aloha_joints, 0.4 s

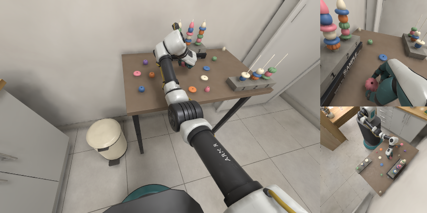R joints 79 -2 46 -41 -88 101, 768 -330 35, 47 -5 -88, -12 -99 0, 18, tips 15 24 124, 16 70 125, 6 44 68, -9 40 60, -21 40 54. Torso joints 138. Base. Head -14 37. Camera 208 -23 409, 59 -19 -79, -24 -97 7
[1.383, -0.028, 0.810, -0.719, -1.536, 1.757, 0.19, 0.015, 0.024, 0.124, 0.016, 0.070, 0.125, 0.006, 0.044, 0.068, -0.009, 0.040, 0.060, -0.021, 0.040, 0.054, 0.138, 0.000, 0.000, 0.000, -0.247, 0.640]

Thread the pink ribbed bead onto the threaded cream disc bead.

[1.306, 0.137, 1.171, -0.524, -1.628, 1.448, 0.04, 0.016, 0.036, 0.122, 0.017, 0.059, 0.123, 0.006, 0.044, 0.064, -0.010, 0.041, 0.057, -0.021, 0.041, 0.052, 0.138, 0.000, 0.000, 0.000, -0.247, 0.640]
